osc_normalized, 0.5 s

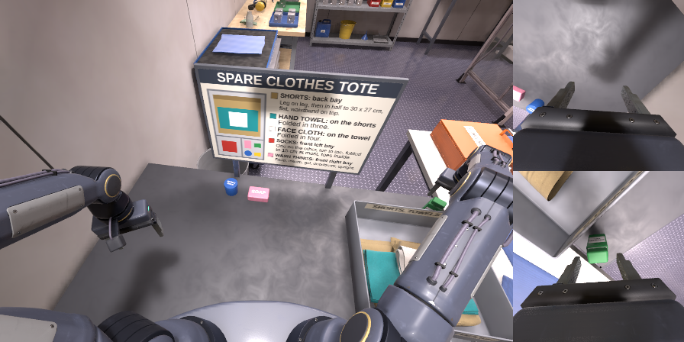R 508 -663 111, 10 -10 -99, 71 70 0, 67. L 307 300 230, 0 0 -100, -34 94 0, 89. Base. Head 0 49. Camera 51 -1 785, 66 0 -75, 0 -100 0

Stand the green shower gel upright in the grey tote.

[0.013, -0.022, -0.262, -0.001, 0.000, 0.000, -0.16, 0.000, 0.000, 0.000, 0.000, 0.000, 0.000, -0.61, 0.000, 0.000, 0.000, 0.000, 0.000]
